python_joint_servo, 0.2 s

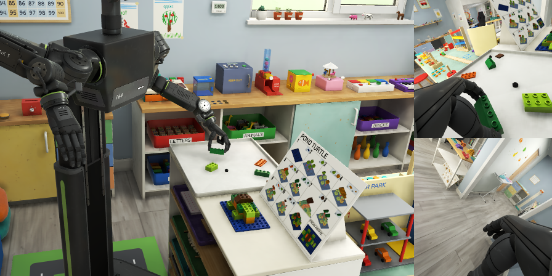R joints 55 139 -60 144 82 -44 47, 276 -441 421, 0 0 -100, 92 -39 0, 81, tips 13 -10 103, 18 89 104, 3 90 105, -11 90 102, -24 88 86. L joints -49 35 31 88 102 -37 -37, 224 493 55, 12 -39 -91, -95 -30 0, 57, tips 13 -4 105, 20 -74 105, 6 -74 105, -8 -33 50, -18 -33 44. Torso joints 837. Base. Camera 1008 -1177 910, -41 82 -40, 88 47 5
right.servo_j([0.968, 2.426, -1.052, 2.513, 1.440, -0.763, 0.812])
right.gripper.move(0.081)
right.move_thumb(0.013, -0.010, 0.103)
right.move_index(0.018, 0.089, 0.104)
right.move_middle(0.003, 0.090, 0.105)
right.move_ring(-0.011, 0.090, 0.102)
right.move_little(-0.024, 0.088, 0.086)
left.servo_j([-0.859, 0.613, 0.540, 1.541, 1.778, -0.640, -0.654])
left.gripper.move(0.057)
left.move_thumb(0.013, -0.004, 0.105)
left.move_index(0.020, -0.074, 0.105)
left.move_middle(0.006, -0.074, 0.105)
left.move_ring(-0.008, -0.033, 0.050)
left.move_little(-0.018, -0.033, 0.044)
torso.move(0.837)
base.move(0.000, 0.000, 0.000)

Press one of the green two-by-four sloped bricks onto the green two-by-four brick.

left.servo_j([-0.862, 0.614, 0.545, 1.546, 1.780, -0.643, -0.650])
left.gripper.move(0.043)
left.move_thumb(0.014, -0.027, 0.103)
left.move_index(0.019, -0.061, 0.104)
left.move_middle(0.005, -0.063, 0.103)
left.move_ring(-0.008, -0.034, 0.048)
left.move_little(-0.018, -0.034, 0.044)
